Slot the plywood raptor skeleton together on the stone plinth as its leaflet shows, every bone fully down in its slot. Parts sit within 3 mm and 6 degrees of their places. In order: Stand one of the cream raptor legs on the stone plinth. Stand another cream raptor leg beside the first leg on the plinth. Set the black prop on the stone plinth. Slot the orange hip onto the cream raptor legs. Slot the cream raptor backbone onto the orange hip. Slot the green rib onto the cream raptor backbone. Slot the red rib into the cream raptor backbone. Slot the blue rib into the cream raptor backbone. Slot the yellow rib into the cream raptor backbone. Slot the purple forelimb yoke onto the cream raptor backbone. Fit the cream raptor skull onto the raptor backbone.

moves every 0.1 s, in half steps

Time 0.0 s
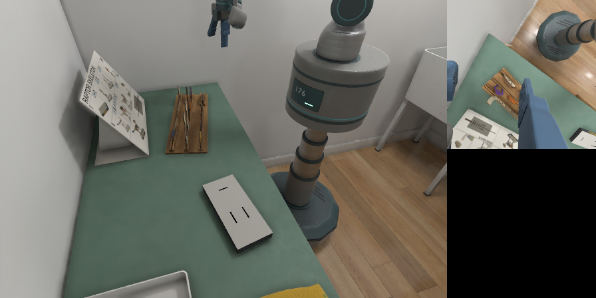C542 R502597529500600500557500418090e559460506

R504498499
hold
R502496499
R502496499e502504499
Re506508498
Re507510496
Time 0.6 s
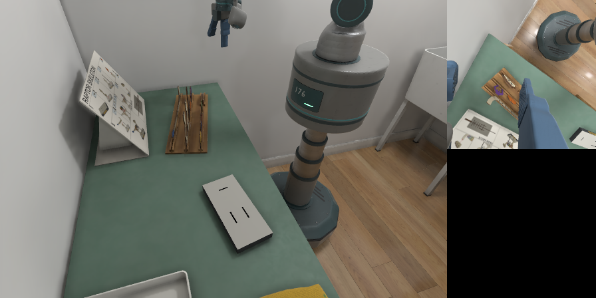C542 R502597529500600500557500418090e560460506

Re509510496
Re511512495
Re513514495
Re513516495
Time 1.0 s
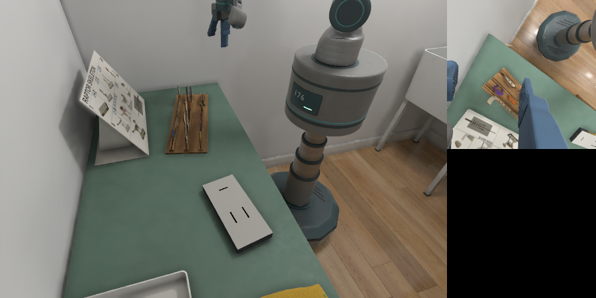C542 R502597529500600500557500418090e563463505

Re515518494
Re517522493
R502496499e519524493
Re519526493
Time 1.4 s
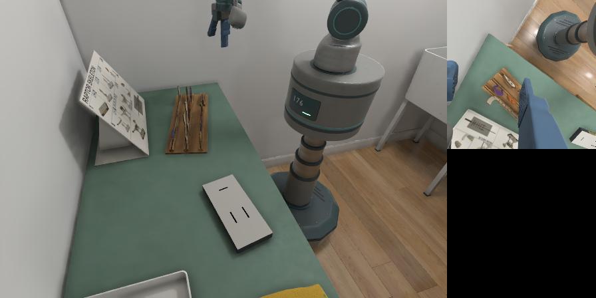C542 R502597529500600500557500418090e567467503

Re521526492
Re521530492
Re521530492
Re521532492
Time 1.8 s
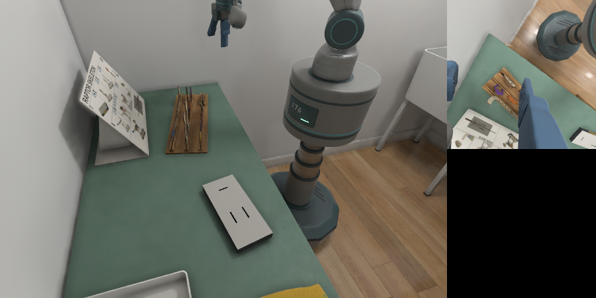C542 R502597529500600500557500418090e571473501

Re521534492
Re521536492
Re519536493
Re519536493
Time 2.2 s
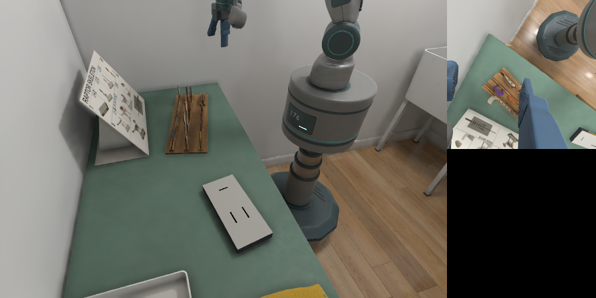C542 R502596529500600500557500418090e576480499

Re517536493
Re517536493
Re515536494
Re515536494
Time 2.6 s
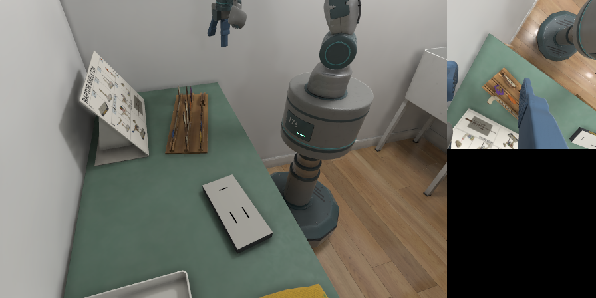C542 R502596529500600500557500418090e580488498

Re513536495
Re513538495
Re513540495
Re513540495
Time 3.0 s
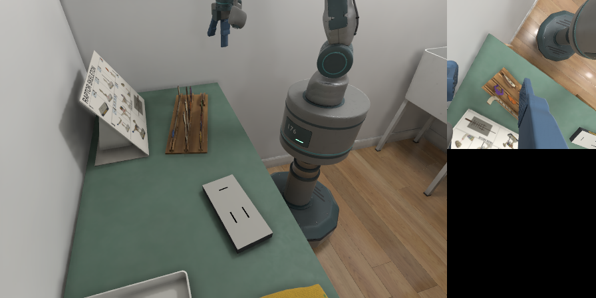C542 R502596529500600500557500418090e584496496

Re511540495
Re509540496
Re509540496
Re507540496
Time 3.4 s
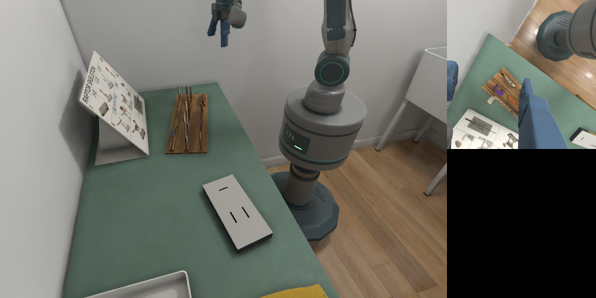C542 R502596529500600500557500418090e586504495

Re508540498
Re506540498
R502500499e506540498
Re504534499
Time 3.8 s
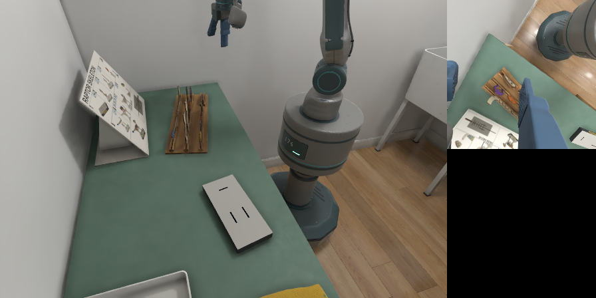C542 R502596529500600500557500418090e588512495

Re502528499
Re502524499
Re502522499
Re500518500
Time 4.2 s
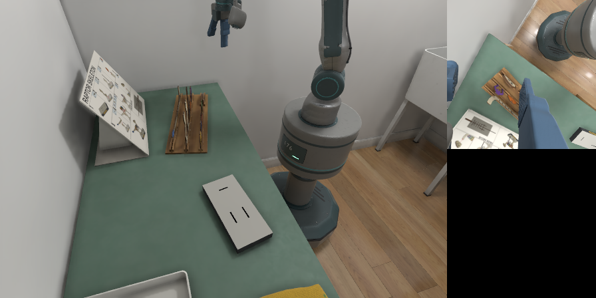C542 R502597529500600500557500418090e589518494

Re500516500
hold
R502500501e498510501
hold
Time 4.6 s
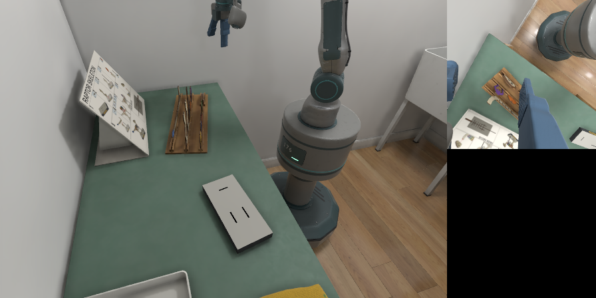C542 R502596529500600500557500418090e589520494

hold
hold
hold
R499500490500498500500
R494502477498496501460
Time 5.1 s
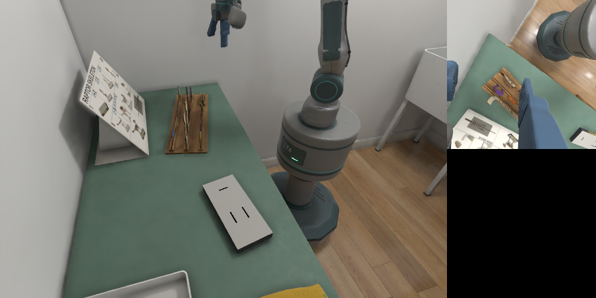C542 R502597529500600500557500418090e589520494

R486506454497490503460
R479510437495486503460
R472514416495478503460
R464518404491472504465
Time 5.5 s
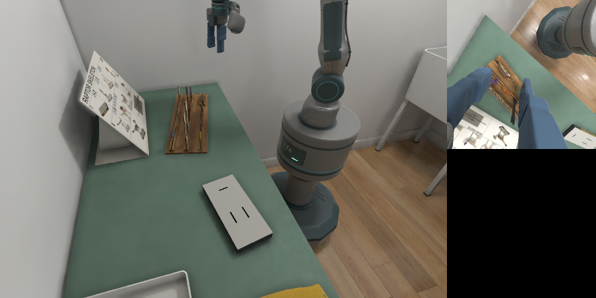C542 R497599516498600497565499424042e588521492

R462518396489468507500
R462516396489468507500
R465516398487466507500
R463518400487464505500
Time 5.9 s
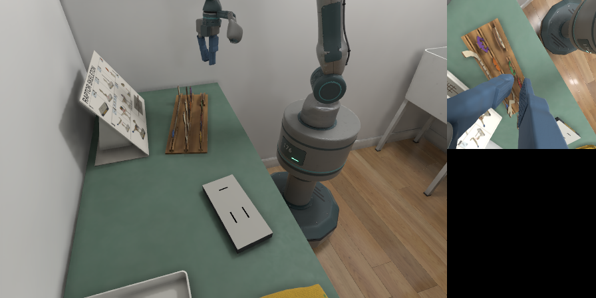C542 R489603497497600491580497439015e583522489

R466516401487464505500
R466516401487464507500
R465516400486464508500
R463518400486464508500
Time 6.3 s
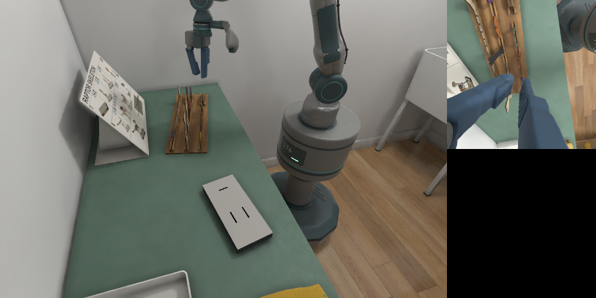C542 R481607473496598480594497466015e575524486

R463518398487464507500
R465518398489466507500
R465520400489470505500
R467522407489474505500
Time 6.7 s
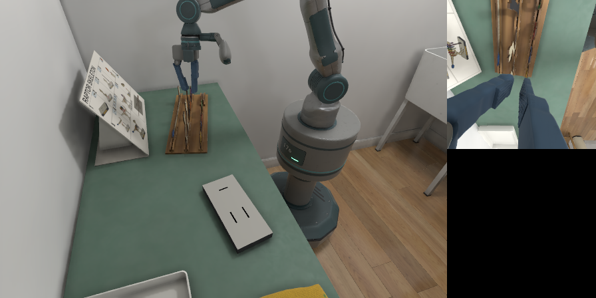C542 R474611454498596473599498488015e565528481

R471520423491480504500
R478518442493486504500
R488516464495490503500
R495514483
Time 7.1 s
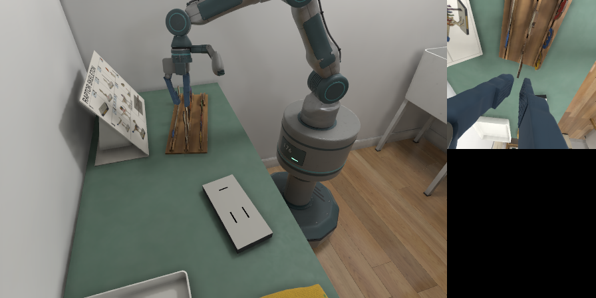C542 R467617439501595468600500502015e558533477

R500506492499498502500
hold
hold
hold
hold
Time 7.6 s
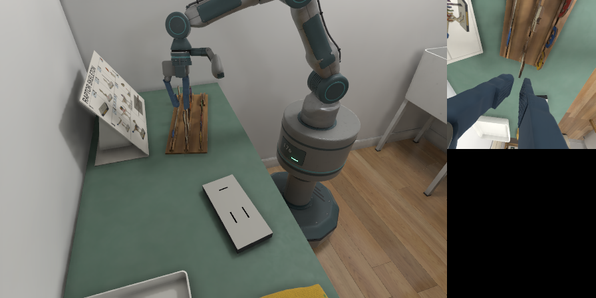C542 R467618438500595468600501503015e557533476

hold
R504496501
R506494500
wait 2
R502498499
hold
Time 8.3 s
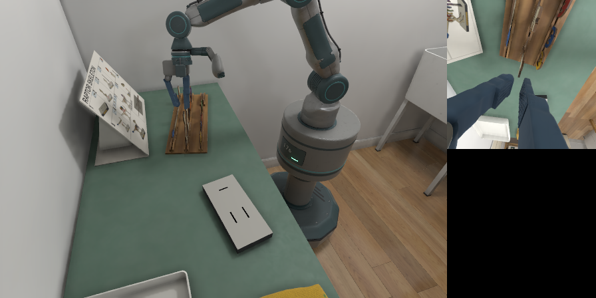C542 R467618438500595468600501503015e558533476

R502502499
R502508499
R501520502
R499530502
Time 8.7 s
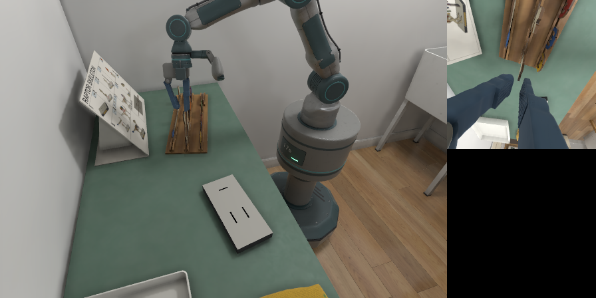C542 R467621438500595468600501503015e557533476

R501536502
R502538499
R502536499
R502534499500500500500
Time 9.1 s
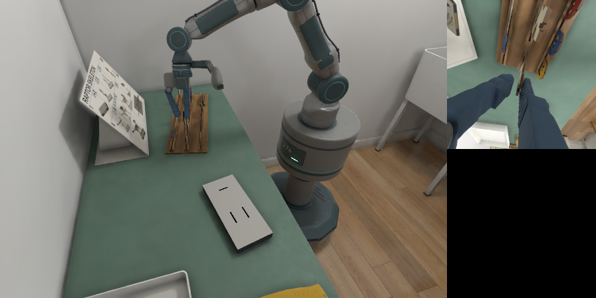C542 R467629438500595468600501503015e554535476

R502528499
R500522500
R500512500
R500506500
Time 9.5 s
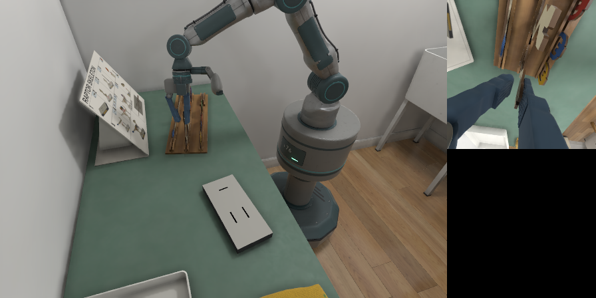C542 R466634438501595467600501503015e552536475

hold
hold
R502496499500500500485
hold
R502498499
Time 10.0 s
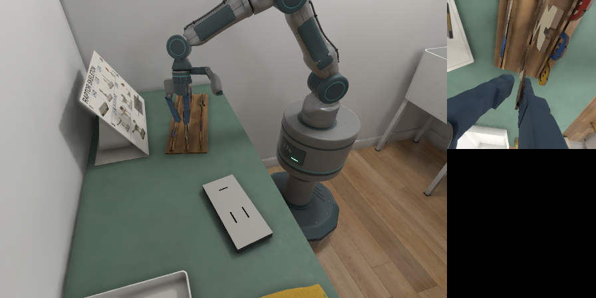C542 R466634438501595467600501503007e552537475

hold
hold
hold
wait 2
R502488499
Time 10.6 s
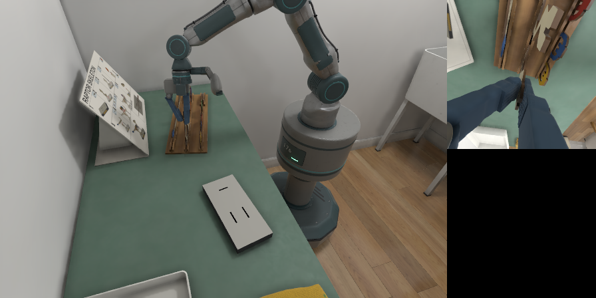C542 R466634438501595467600500503003e552537475

R502476499
R502456499
R505440497
R513432486500496500500
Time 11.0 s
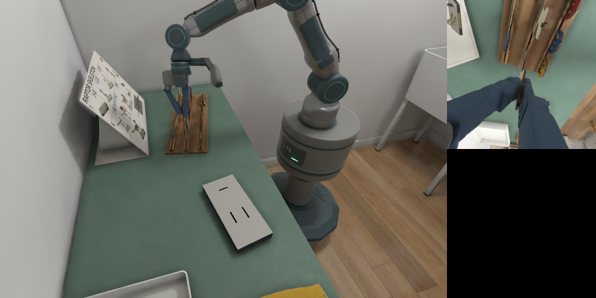C542 R466625438500595467600501503003e554535476

R523436469500494500500
R535450445500492500500
R549466425500490500500
R558482412500488500500
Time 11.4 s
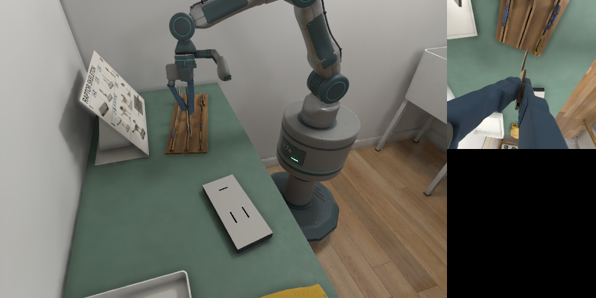C542 R474616425503595468599501510003e560532473

R559492410498488501500
R559502410498486501500
R560506412498486501500
R558508412498486501500
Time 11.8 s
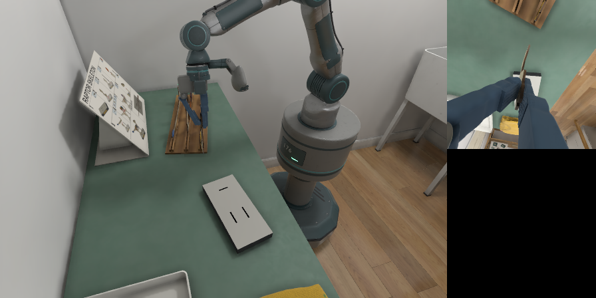C542 R486617406505595468598502520003e565530466

R558510412498486501500
R560512412498486501500
R560510412498486501500
R558508412498486501500
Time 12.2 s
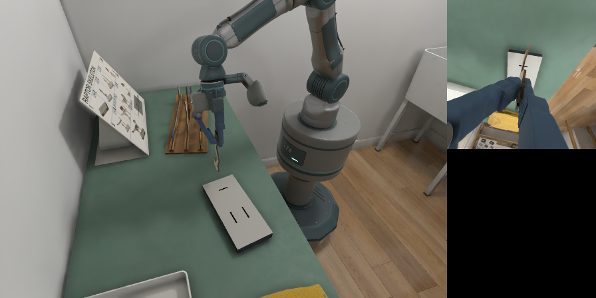C542 R497619389507595469596502529003e568531459

R558510412498486501500
R558510412498488501500
R556512413498488501500
R553514418498490501500
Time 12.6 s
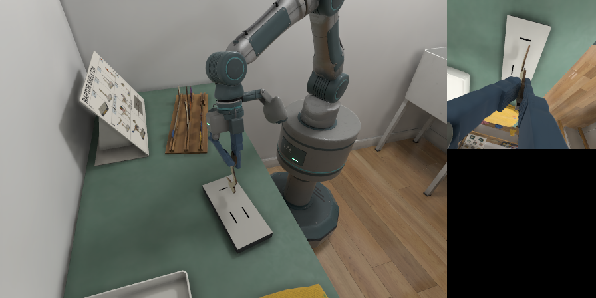C542 R510622368510595469592503538003e570533451

R551514425498490501500
R542514439498492501500
R531514455
R520514472498498499500
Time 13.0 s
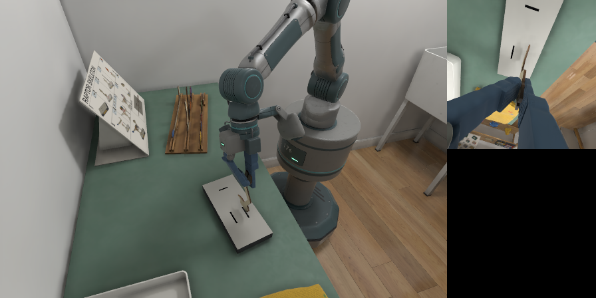C542 R518626356511595470590503542003e571536444

R509512487498498501500
hold
hold
R501498504
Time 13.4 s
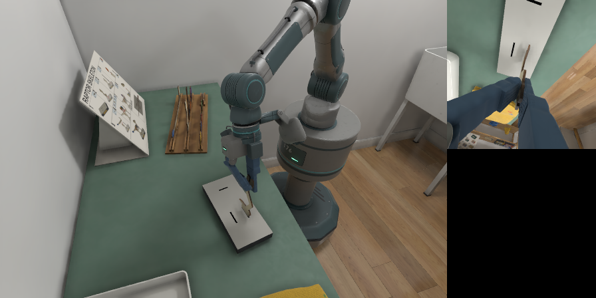C542 R519628354511594469590504543003e571536442

hold
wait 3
R499496504
hold
hold
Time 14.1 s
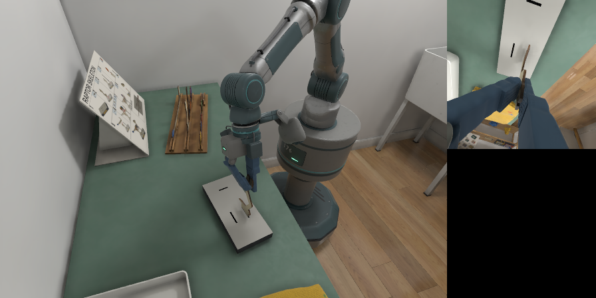C542 R519628355511594469590504543003e571536443

hold
R501500504
R501504504
R502506506
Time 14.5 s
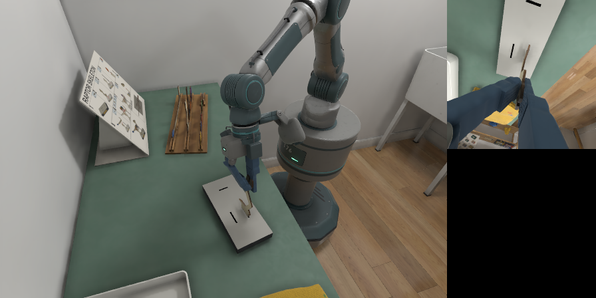C542 R519629355511594469590504543003e571536443

R502504506
hold
R501498502
hold
R501498502
hold
R501502502
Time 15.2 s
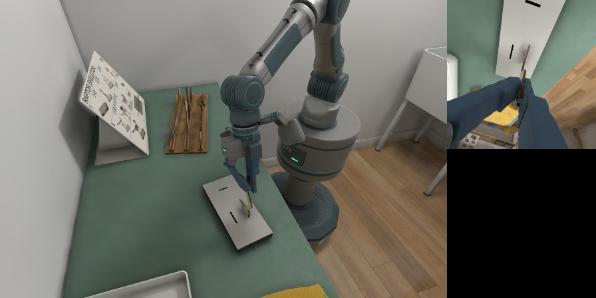C542 R519629355511594469590504543003e571536443

R501506502
R501506502
R501504504
R503502503
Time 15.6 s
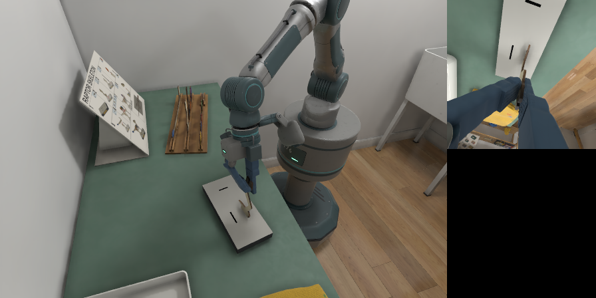C542 R519630355511594469590504543003e571537442

R505502505502500499500
R508500506
R508500506
R505502505
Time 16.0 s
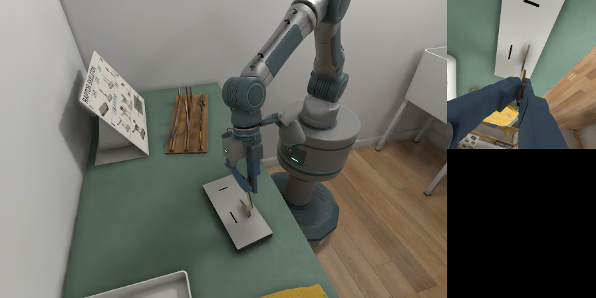C542 R519630356510595469590504543003e571536443

R503502503501500498500
R499504502503500495500
R496506499502500493500
R494510500
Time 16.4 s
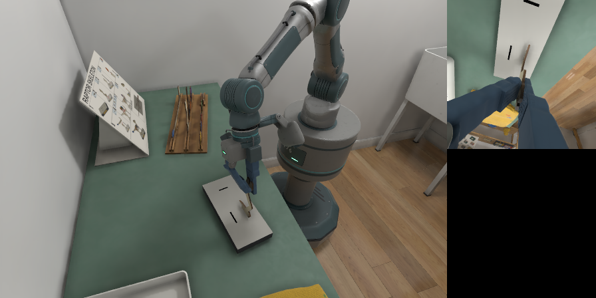C542 R519632355513595470590502543003e570538441

R496508501501500498500
R499504502
R501508502
hold
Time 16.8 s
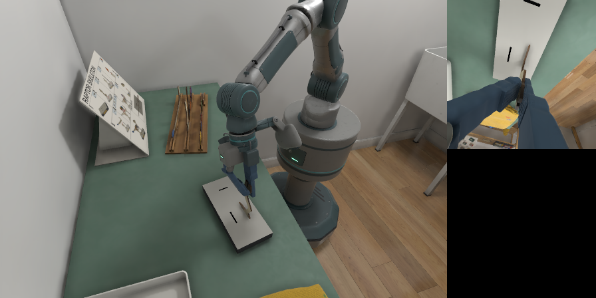C542 R518633355514595471590500543003e568539440

hold
R501498502
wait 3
R501498502500500500510
R501498502500500500506
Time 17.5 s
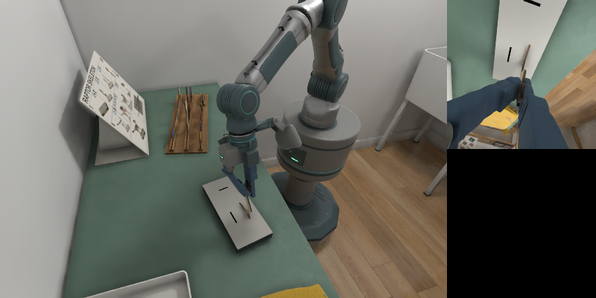C542 R518634355514595471590500543003e568539440

hold
hold
hold
hold
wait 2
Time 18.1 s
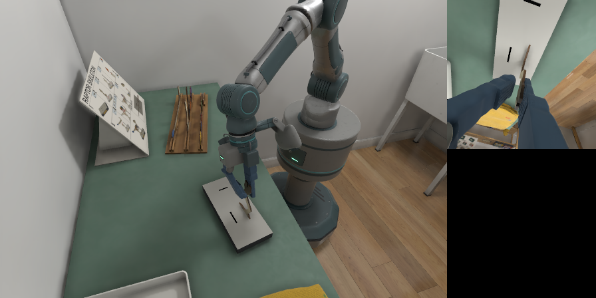C542 R518634355514595471590500543012e568539440

R503488503
R503478505
R503454503
R501434502500500500503
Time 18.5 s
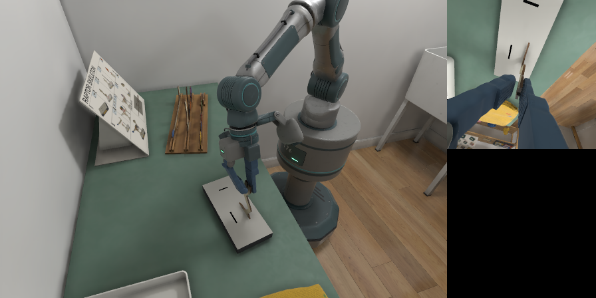C542 R519628355514595471590500543012e569538442

R501418504
R498414509500502500500
R488420526500504500500
R478436549500506500500
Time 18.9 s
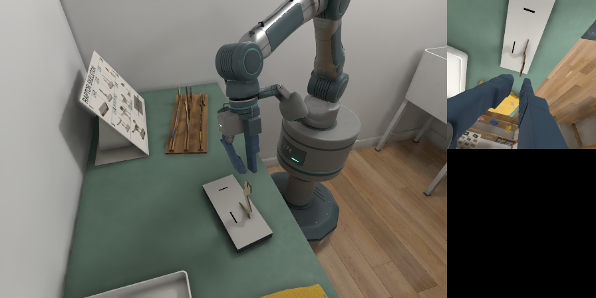C542 R517611359513595471591500541015e572534446

R464458574500508500500
R455474590500508500500
R451488598500510500500
R454498599500510500500
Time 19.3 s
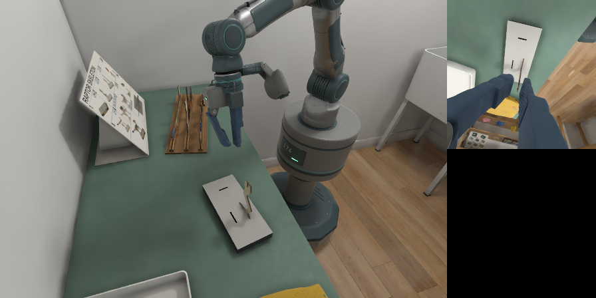C542 R509607375511595470593500536015e573530455

R454504599500512500500
R452508600502512499500
R451508598502512499500
R453510597502512501500
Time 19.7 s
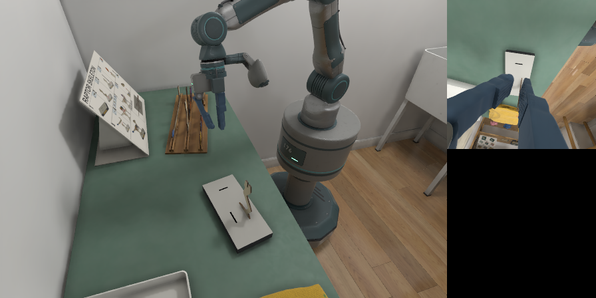C542 R497609398509594468596500527015e572528464

R453508597501512502500
R454510599501512502500
R453510597502512499500
R453510597502512499500
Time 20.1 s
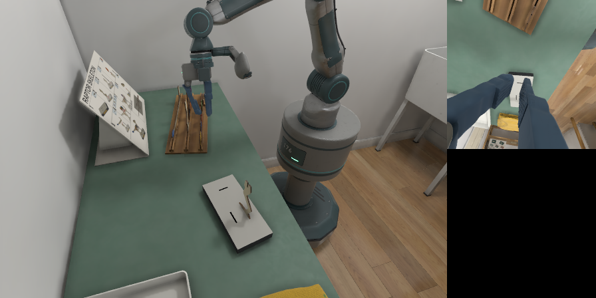C542 R488611416506594467598500520015e570527471

R453510597502512501500
R455510597502512501500
R455510597502512501500
R453512595502510499500
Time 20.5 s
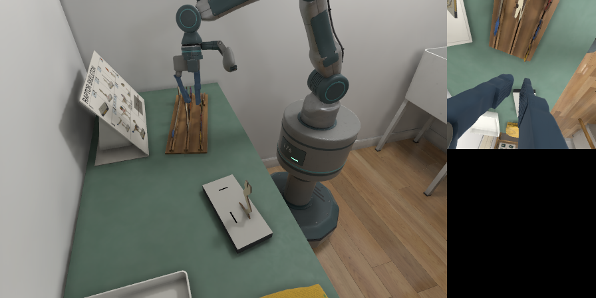C542 R476614440503594467600500510015e565529477

R456514592500508500500
R458514585501508502500
R467514571502508501500
R477514554
